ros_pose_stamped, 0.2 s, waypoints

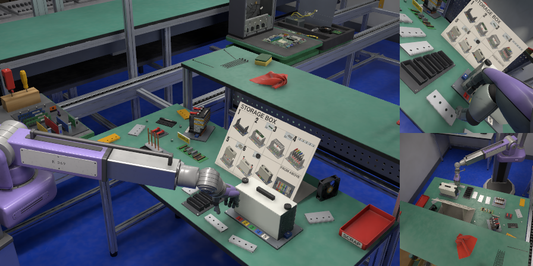R 456 -610 84, 2 1 -100, 100 -9 2, 39, tips 16 20 122, 21 75 123, 4 74 123, -12 76 120, -28 77 107. Base. Camera -650 -1228 1165, 72 47 -52, 55 -84 0
pose: {position: {x: 0.4564, y: -0.6098, z: 0.0838}, orientation: {x: 0.739, y: 0.674, z: 0.009, w: 0.002}}
gripper: {position: 0.0394}
thumb: {thumb_x: 0.0155, thumb_y: 0.0202, thumb_z: 0.1220}
index: {index_x: 0.0212, index_y: 0.0749, index_z: 0.1234}
middle: {middle_x: 0.0041, middle_y: 0.0743, middle_z: 0.1227}
ring: {ring_x: -0.0122, ring_y: 0.0758, ring_z: 0.1199}
little: {little_x: -0.0278, little_y: 0.0766, little_z: 0.1074}
base: {forward: 0.0000, left: 0.0000, turn_left: 0.000}

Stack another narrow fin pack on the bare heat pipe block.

pose: {position: {x: 0.4309, y: -0.6622, z: 0.0738}, orientation: {x: 0.749, y: 0.663, z: 0.006, w: 0.001}}
gripper: {position: 0.0404}
thumb: {thumb_x: 0.0153, thumb_y: 0.0195, thumb_z: 0.1220}
index: {index_x: 0.0212, index_y: 0.0741, index_z: 0.1234}
middle: {middle_x: 0.0042, middle_y: 0.0743, middle_z: 0.1227}
ring: {ring_x: -0.0122, ring_y: 0.0771, ring_z: 0.1199}
little: {little_x: -0.0279, little_y: 0.0780, little_z: 0.1068}
base: {forward: -0.0001, left: 0.0006, turn_left: 0.000}
